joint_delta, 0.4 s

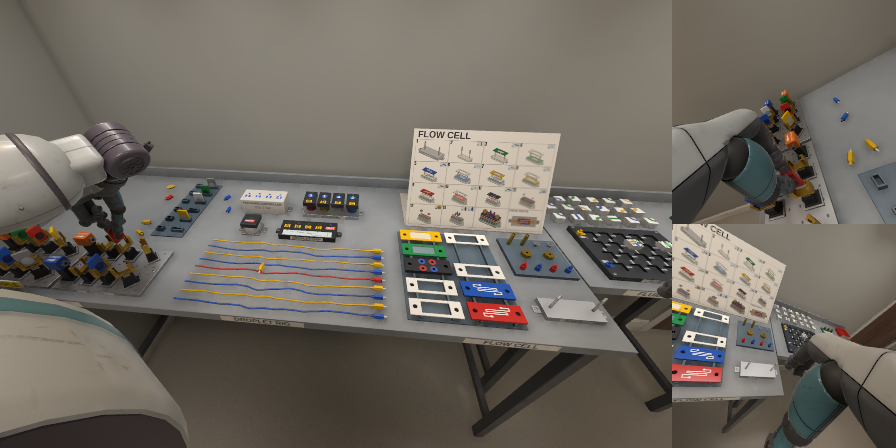R joints 77 54 -36 131 -128 100 -127, 629 -230 222, 0 0 -100, 100 0 0, 119, tips 21 -14 152, 30 130 154, 6 130 155. L joints -51 65 74 115 49 -115 124, 274 809 123, -6 7 -100, 65 -75 -9, 0, tips 21 -46 153, 25 -67 155, 9 -55 79. Torso joints 454. Base. Head 36 40. Camera 198 50 561, 62 45 -64, 59 -81 0

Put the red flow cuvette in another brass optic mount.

Rt500500500 L502499489499497509507500t501491497i502510497m500500500 B500500500
